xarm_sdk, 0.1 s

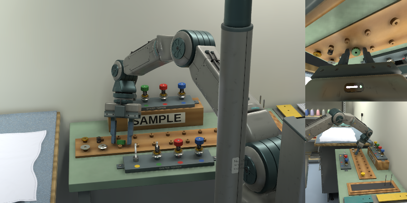R 596 251 25, -36 15 -92, -41 -91 1, 42. Base. Camera -845 465 791, 90 -20 -40, -22 -97 -2
arm.set_servo_cartesian([595.9, 250.7, 25.1, 179.1, 23.1, -24.8])
arm.set_gripper_position(321)
base.move(0.0, 0.0, 0.0)

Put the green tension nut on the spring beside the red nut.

arm.set_servo_cartesian([596.5, 251.7, 24.9, 179.2, 23.1, -24.8])
arm.set_gripper_position(12)
base.move(-0.1, 0.0, 0.0)
